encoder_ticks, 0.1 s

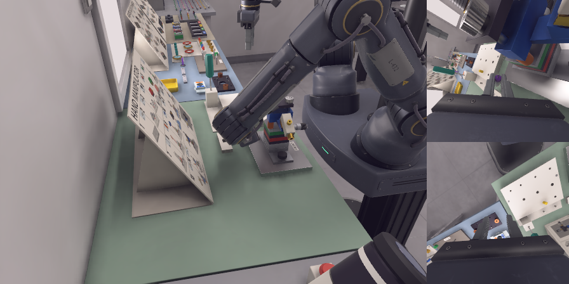R joints -62 -21 -59 112 -39 82 35, 309 -351 976, 0 0 -100, 41 91 0, 38. L joints -8 45 -8 100 45 69 -20, 398 4 863, -36 -80 -49, -27 59 -77, 13. Torso joints 430. Base. Camera 587 753 1323, -10 -82 -56, -99 14 -4
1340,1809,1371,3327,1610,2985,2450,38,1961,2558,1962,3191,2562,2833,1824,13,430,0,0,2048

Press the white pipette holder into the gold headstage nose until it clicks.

1340,1809,1372,3327,1610,2985,2451,38,2065,2513,1994,3210,2497,2858,1539,0,430,0,0,2048
